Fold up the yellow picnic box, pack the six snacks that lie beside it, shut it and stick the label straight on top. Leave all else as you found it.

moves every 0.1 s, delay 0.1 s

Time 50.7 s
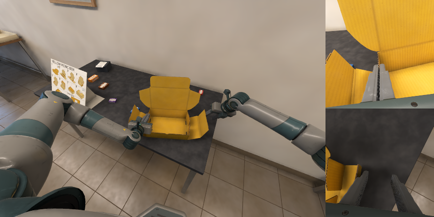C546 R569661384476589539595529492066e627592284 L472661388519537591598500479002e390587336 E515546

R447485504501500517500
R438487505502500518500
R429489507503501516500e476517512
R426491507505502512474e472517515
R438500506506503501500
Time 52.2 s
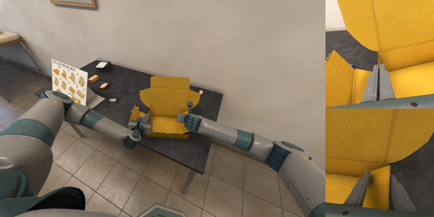C546 R534661389504563578600503493045e604611293 L473661389520537591598499479002e392587337 E515546

R519535501497502495490
R519534501496502495490 L504505497
R519533501496503494500 L506502497498500501514
R519536501497503493500 L508497497
R519539501498504492490 L508488498497500501512
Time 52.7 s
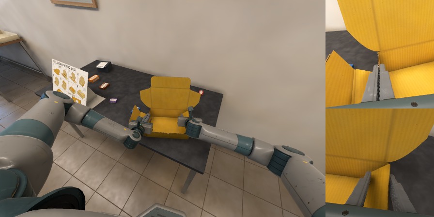C546 R535662389502557582600504495042e606613291 L474661389520537591598500479017e393588338 E515546

R519540501 L502465501496500501500e488474503
L492447504493500501500e476455501
R518538501493504493490 L474448508484498502500e459438494
R518537501 L458462509474497503500e451430485
L448477509467496503500e448429477
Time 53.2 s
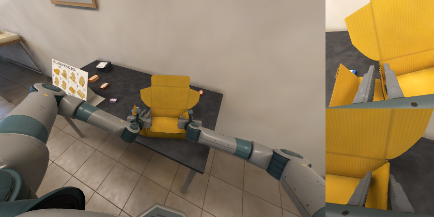C546 R535663390503553585600503495038e605615290 L470646389518547586598499480021e383571337 E515546

L446486507465496502500e454434474
R517535501492503494490 L448490506465496501500
R517534501492503494500 L449494506466496501500
L449505508465496500500
L449519511467496499500e486485487
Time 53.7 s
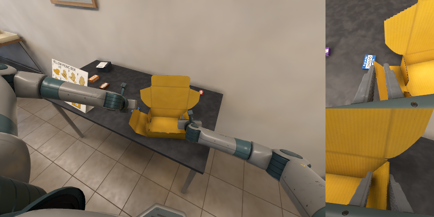C546 R536664389504553585600502494035e605615290 L449641391512581558599495486021e368549328 E515546

R516533501492503494490 L463542515476497496500
L478558516487498494500
L492552512496499495500
R515531501493503495500 L498533507
hold
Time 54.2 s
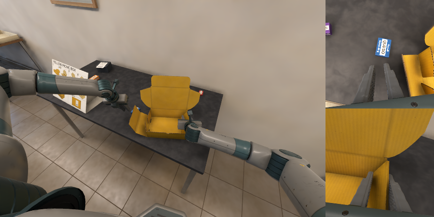C546 R536666389505554584600501494033e605615289 L436658396516592536599487491021e368555327 E515546

hold
R512524499495501496490
R511523499495502496490
R511523499495502496490
R510522499495502496490
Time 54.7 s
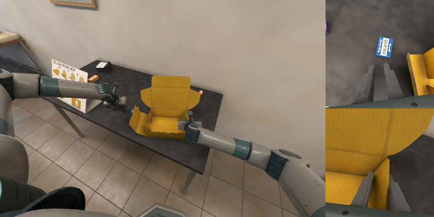C546 R537667389505555583600501493030e604615289 L436660395516592537599486491021e367556326 E515546

R510522499495502496490
R509521499495502496490
R509520499495502496490
R508520499495502496490
R508519499496502496490
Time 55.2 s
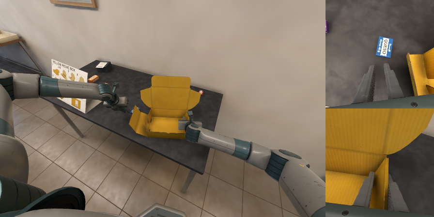C546 R537668389506556583600500493025e604615289 L436660395516592537599486491021e367556326 E515546

R507519499496502496490
R507518499496502496490
R506517499496502496490
R506516499496502496490
R505516499497502496490 L500501501
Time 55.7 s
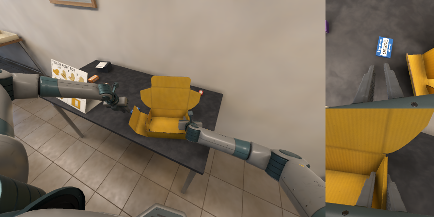C546 R538669389506557582600500493020e604615288 L436660395516592537599486491021e366556326 E515546

R505515499497502496490 L500501502
R504515499497502497491
R503514499497501497492
R503513498498501497493
R502512499498501497494
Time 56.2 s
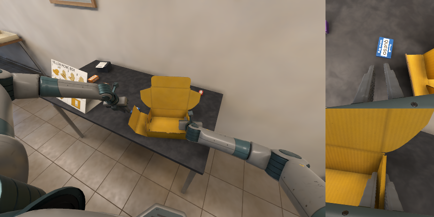C546 R538670388507558581600499492012e604615288 L435660395516592537599486491021e366556326 E515546

R501511499498501497494
R501511499499501497495
R501511499499501497495
L501496498499500500489
L506474492493500503500
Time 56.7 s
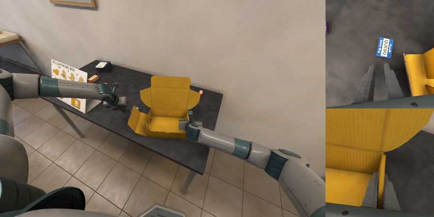C546 R538670388507558581600498492009e604615289 L435660395516592537599486491021e366556325 E515546

Re494504502 L513452484486501506490e512469510
L527443471481502509500e524462520
L542451458479502509495e535464527
L554468447480502509500e544473532
L560486442481501508500e551483535
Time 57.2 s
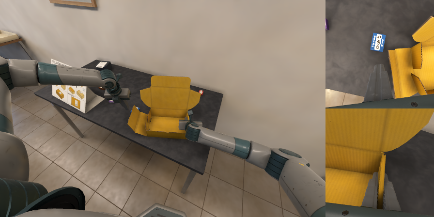C546 R538670388507558581600498492009e604614289 L444643386509598519599493492000e374543332 E515546

L557511446484501507500e553498535
L549534454487501506500e553511533
L532558470
R501510498 L519570484495500502500
L519559497
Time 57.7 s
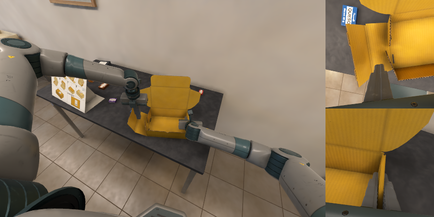C546 R538669388507558581600498492009e603614289 L463651369500600501600500492000e392547343 E515546

L528538505
L540517504e540512516
L548505498
L547501487
L542500479
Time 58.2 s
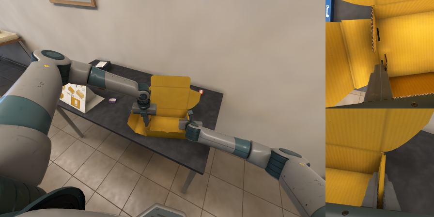C546 R538670388507558581600498492009e603614289 L475665368500600499600500492000e407554349 E515546

L531500475
L522500475
L513500482
L505497492
L495483507
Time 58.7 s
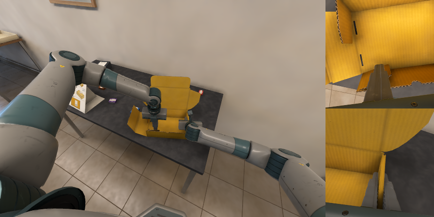C546 R538670388507558581600498492009e603614289 L486665360500600500600500492000e413556351 E515546

Re494504501 L485465521e484477496
L475447534501500499500e475465492
L465438541502500499510
L448446544507500498508
L433461543512500497506
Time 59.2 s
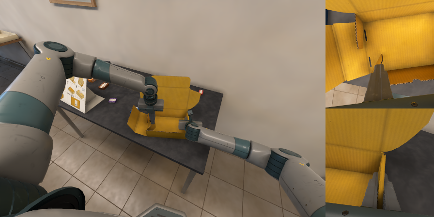C546 R538669388507558581600498492009e603614289 L478648370501600502600499492010e402543347 E515546

L419478541517499496500e423493461
L413489540520499495510e419501453
L414500539521499494500e424510450
L422514537520499493500e436519453
L443540532515499492500e458530468
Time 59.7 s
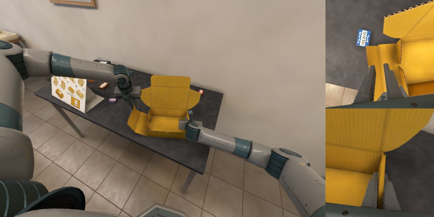C546 R538669388507558581600498492009e604614289 L447641387508597525600494492020e372544330 E515546

L466559526511499491500e482536485
R502510498 L485553517
L496534508
hold
L501504500
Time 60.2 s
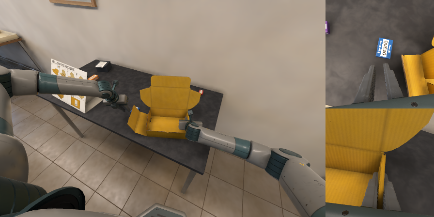C546 R538670388507558581600498492009e604614289 L436658395516592536599486492020e367554326 E515546

hold
hold
L514501501500500494500
L525502502499500488522
L531503501499500484500
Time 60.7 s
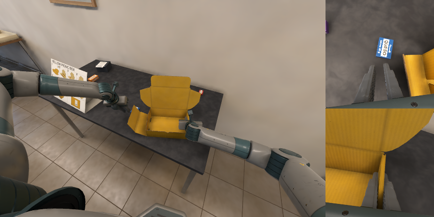C546 R538670388507558581600498492009e604614289 L437659396518591536598484492020e367555326 E515546

L530501500499500484532
L533496498499500484500
L540489497499500484512e506503505
L552487496499500483500
L562487495499500482500
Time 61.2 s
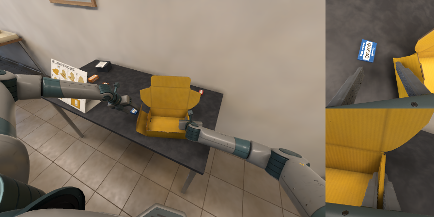C546 R539670388507558581600498492009e604614289 L451658395538586535592462493078e368557327 E515546

L570489494500500484500
L573491494502499488473
L562501494506498498500
L544512496510496509487
L524520498515494520500e536531520
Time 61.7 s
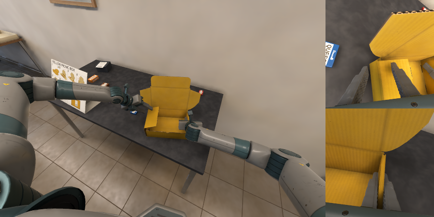C546 R538670388507558581600498492009e604615289 L476656393549579537586450493051e377566333 E515546

L511521500520493528500e544530523
L501521502525493532496e549531523
L495520502527494532483e551533520
L491517502527496527500e544533514
L491516501523498520490
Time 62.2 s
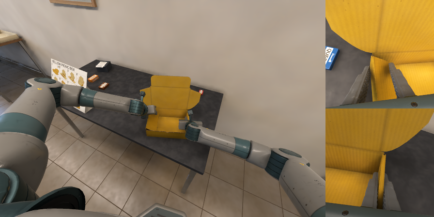C546 R538670388507559581600498492009e604614289 L479664393515576563599487491042e394578341 E515546

L488515502518499512483
L489515502512499505490
L491514502506500501490
L492513502503499500475
hold
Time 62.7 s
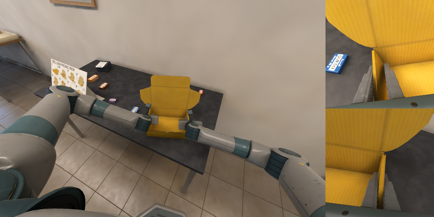C546 R538669389507559581600498492009e603614289 L475668394506563577600501491014e396585340 E515546

hold
L499506501
L498507501502500502500
L497511501503500502500
L497515501505500503500
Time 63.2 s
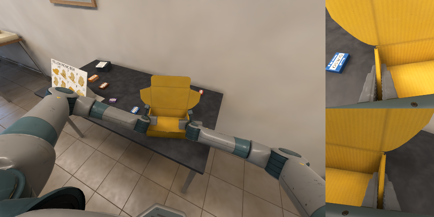C546 R538669389507559581600498492009e603614290 L475668395507562578600501491009e396585340 E515546

L497516501
hold
hold
hold
hold
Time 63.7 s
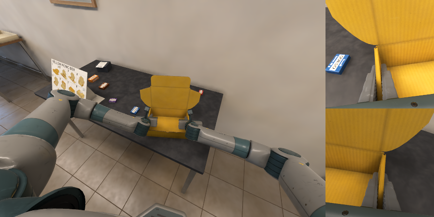C546 R538669389507559581600498492009e603614290 L475669395507558581600501491009e397588340 E515546

R504513500501500491500 L496517500502499509500
R506516501502500484500 L495520500504499515500e525512506
R507518501504500480500 L494521500506499519500e531515507
R507520501505502480495 L494522500507499520500e534517507
R507521501506503483494 L494524500507497517500e532521504
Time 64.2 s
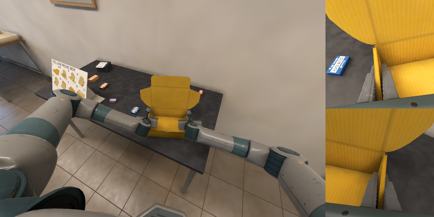C546 R539670390510557581599489496012e602613293 L475669396504557582599510488012e400588342 E515546

R506523501505504486493 L494525499506496514500e529522502
R506524501505505489493 Le526523501
R506524501505506491510 L495526499505495509510
R505524501505506493500 L495526499505494507500
L495524500506494505500
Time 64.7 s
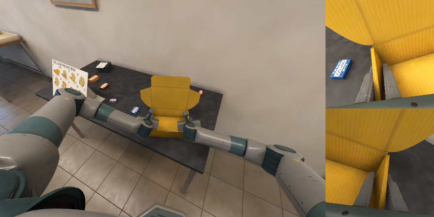C546 R539671390514558580598480498026e601613294 L474671396501557582597518486025e402587343 E515546

R504520502509505497500 L497519501
hold
hold
hold
hold
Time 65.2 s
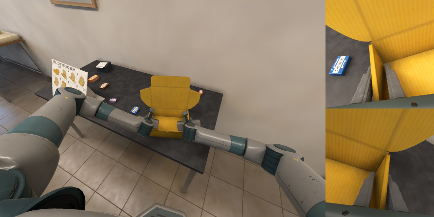C546 R539670390514558581598480498025e601613294 L474671395500560580597518486025e402587343 E515546

hold
R504511501508505497510 L496507503512496503511
R504501501507506497516e491507498 L497497503511496503517
R503490502504506501500e496500502 L498486504507495500500
R502476501500507505500e501491506 L498474502500494496500
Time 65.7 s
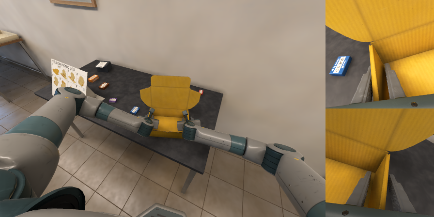C546 R539670388515559579598481496041e600612293 L474670394499560580597519487025e402586342 E515546

R501455492492507510500e510478510 L498454493491494493500e484468503
R499438478482506513500e518464513 L497438478481494490515e472448502
R500434465473505515500e521456515 L495434466472496490500
R504441461468503515505e520455514 L491441461466499492508
R527460471474505512500e527464503 L480462471470514498500
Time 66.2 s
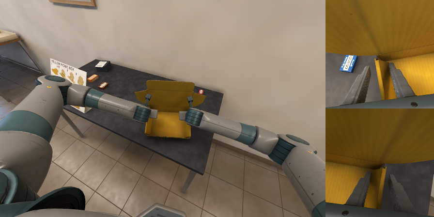C546 R539650380509578562599495491047e606600297 L473650386502578562599505491053e392569341 E515546

R552479485483507508500 L468482485479531504508e446454473
R570495497491509504500 L460499497487542506500e445460468
R579502503496510501500 L455506502493545507500e453467469
R595506508498514498491 L445513505494544509496e459472471
R500499499500500500485 L502499498500499500500
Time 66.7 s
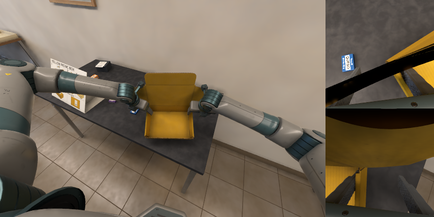C547 R552646376503588548599503488127e617593293 L466646385520589541585505448112e378553334 E515546

R484497498 Le511509507
L513496490
hold
L501498498
hold
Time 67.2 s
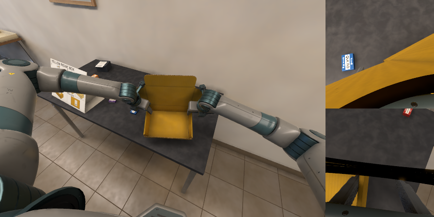C547 R546645376503587549600502490075e613594295 L469645384516588544591504460072e381556336 E515546

hold
hold
hold
R508510506494501501493 L496511504493502501493
R509521512488501502500 L497523511487502502500
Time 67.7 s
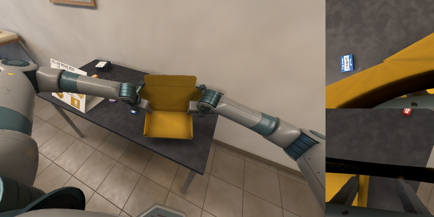C547 R545646376502588548599503490072e613595295 L470646384517588543591503458068e381556336 E515546

R511535518481502503500e479496516 L496536518481502503500
R511543521478502503500 L497545522478502503500
R511546520478502503500 L498547521478502503500
R511544518480502503506 L498545519480502502506
R510537513485502502500 L497537514485502502500
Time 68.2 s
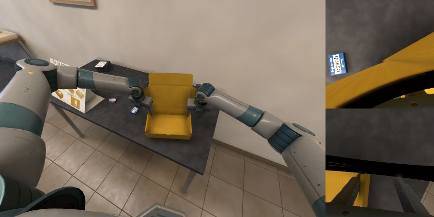C547 R546662383500597522599503489071e601594302 L471662391514598517590495458067e394560343 E515546

R510530508490502502500 L496530509490502501500e523517508
R509524503 L495524505
R509520501 L494520501
R509513500 L494513500
R509508499
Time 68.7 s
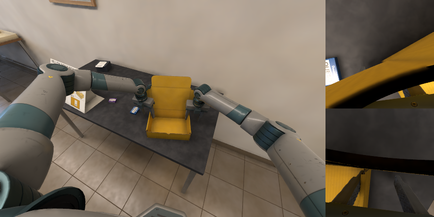C546 R546671387498599515599504488071e594597305 L472671395514599509590491458067e400565346 E515546

R509508499499501499500
hold
hold
hold
R508504499508501496500 L492505499510497501500
